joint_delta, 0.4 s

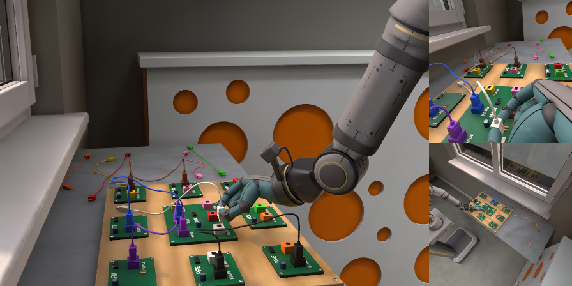R joints -7 37 -31 127 25 -36 74, 495 -239 854, 80 -5 -60, -6 -100 1, 3, tips 14 27 90, 15 48 92, 6 37 54. Torso joints 510. Base. Camera 629 474 1133, -17 -96 -22, -98 18 -1

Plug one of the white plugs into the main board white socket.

R505517505496483473503497t500504499i501495498m500500500 B500500500
